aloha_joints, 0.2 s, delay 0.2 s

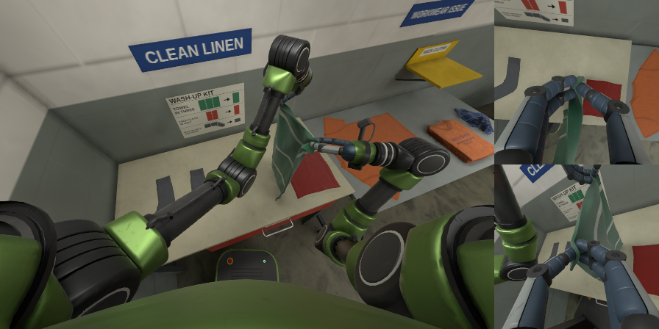R joints 37 13 139 115 -108 103, 430 -210 1349, 59 67 -46, 51 -75 -43, 0, tips 0 -6 146, 12 7 147, -12 8 148. L joints -35 52 93 6 -99 140, 643 -132 1350, 39 14 -91, 34 -94 0, 0, tips 0 8 145, 12 -8 147, -12 -7 146. Torso joints 755. Base. Camera 104 -3 1746, 53 1 -85, 1 -100 0
[-0.615, 0.910, 1.620, 0.104, -1.728, 2.435, 0.00, 0.000, 0.008, 0.145, 0.012, -0.008, 0.147, -0.012, -0.007, 0.146, 0.643, 0.222, 2.431, 2.003, -1.879, 1.805, 0.00, 0.000, -0.006, 0.146, 0.012, 0.007, 0.147, -0.012, 0.008, 0.148, 0.755, 0.000, 0.000, 0.000]

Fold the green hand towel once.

[-0.523, 0.743, 1.816, 0.197, -1.786, 2.407, 0.00, 0.000, -0.016, 0.132, 0.012, 0.011, 0.137, -0.012, 0.011, 0.138, 0.489, 0.017, 2.500, 1.863, -1.847, 1.718, 0.00, 0.000, 0.020, 0.131, 0.012, -0.013, 0.137, -0.012, -0.013, 0.137, 0.755, 0.000, 0.000, 0.000]
